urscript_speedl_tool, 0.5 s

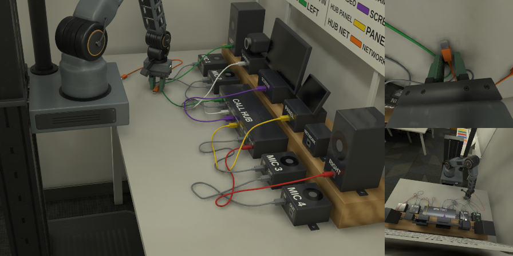R -95 872 1754, -1 100 -1, -97 0 23, 25. Base. Camera 889, 2 51 86, 100 -4 0

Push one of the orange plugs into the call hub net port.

speedl(in_tool([0.000, 0.000, 0.002, 0.00, 0.00, 0.00]), a=5)
rq_move(250)
set_base([0.000, 0.000, 0.000])
